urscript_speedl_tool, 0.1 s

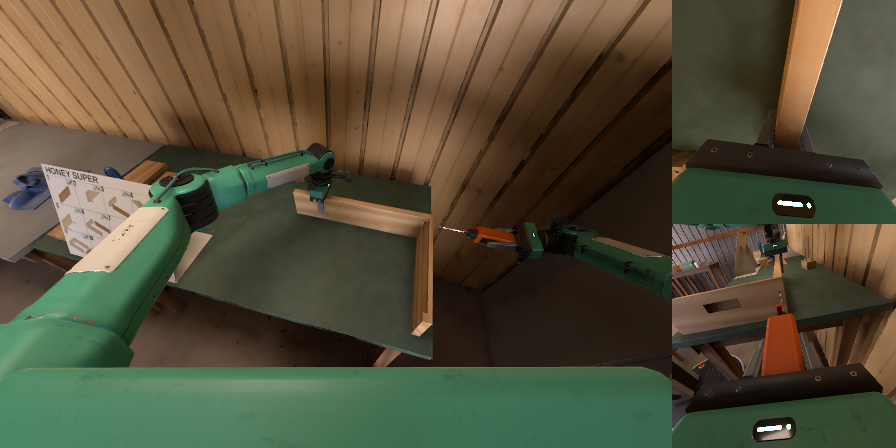R 495 592 433, -93 24 26, 27 0 96, 42. L -51 604 586, -1 100 0, -27 0 -96, 22. Base. Head 0 50. Camera 1460, 0 77 64, 100 0 0

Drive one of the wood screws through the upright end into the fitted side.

speedl(in_tool([0.008, 0.000, 0.041, 0.00, 0.00, 0.00]), a=5) # right
rq_move(181) # right
speedl(in_tool([0.000, 0.000, 0.000, 0.00, 0.00, 0.00]), a=5) # left
rq_move(255) # left
set_base([0.000, 0.000, 0.00])
set_head([0.00, 0.00])
